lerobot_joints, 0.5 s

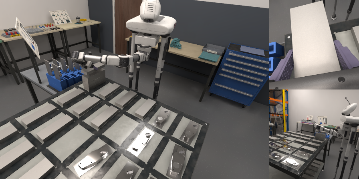R joints 7 101 92 70 38 112 110, 556 -376 182, -68 19 -71, 26 97 1, 75. Torso joints 676. Base. Camera 1590 329 820, -78 -23 -58, -32 94 6
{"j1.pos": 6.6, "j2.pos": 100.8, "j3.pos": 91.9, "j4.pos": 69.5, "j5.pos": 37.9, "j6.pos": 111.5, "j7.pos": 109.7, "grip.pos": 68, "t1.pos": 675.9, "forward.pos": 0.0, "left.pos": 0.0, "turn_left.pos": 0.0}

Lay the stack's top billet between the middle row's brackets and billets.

{"j1.pos": 7.0, "j2.pos": 101.7, "j3.pos": 91.0, "j4.pos": 68.5, "j5.pos": 36.9, "j6.pos": 112.9, "j7.pos": 109.1, "grip.pos": 59, "t1.pos": 676.5, "forward.pos": -0.1, "left.pos": 0.0, "turn_left.pos": 0.0}
